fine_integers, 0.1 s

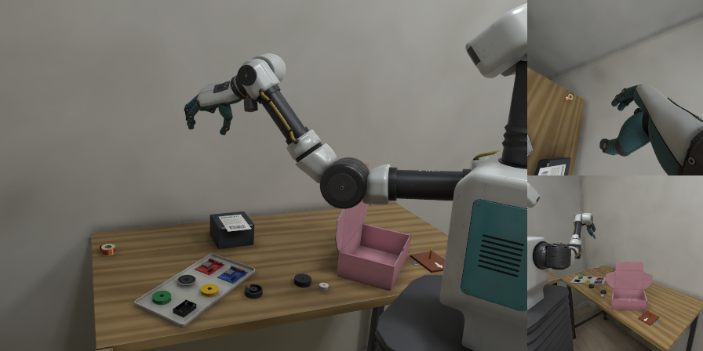R 724 -72 1235, 44 -27 -86, 77 60 21, 64, tips 15 8 124, 24 87 126, 6 86 125, -10 40 66, -22 39 60. Base. Camera -90 803 1510, 56 -77 -32, -80 -60 4
72391,-7174,123455,12044,23056,-495,6374,1513,786,12432,2359,8684,12564,599,8636,12536,-1017,4003,6645,-2159,3897,5970,0,0,0

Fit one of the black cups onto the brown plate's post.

70313,-7492,118434,10821,24507,-62,5450,1514,1248,12430,2359,8357,12562,600,8377,12536,-1021,4012,6625,-2077,3942,5939,-17,-7,6
